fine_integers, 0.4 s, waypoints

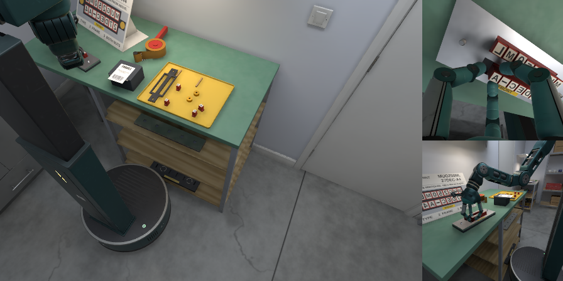R 371 466 942, 10 -1 -100, -13 -99 0, 25, tips 0 -20 153, 18 10 152, -18 11 153. Base. Camera -354 -683 1836, 52 21 -82, 44 -90 5
37105,46598,94242,31257,-2034,1505,2470,0,-2032,15267,1782,1029,15230,-1823,1052,15271,0,0,0

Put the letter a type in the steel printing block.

37386,45836,97093,31440,-2468,913,3247,0,-2332,15267,2282,1329,15230,-2015,1148,15215,0,-1,-5
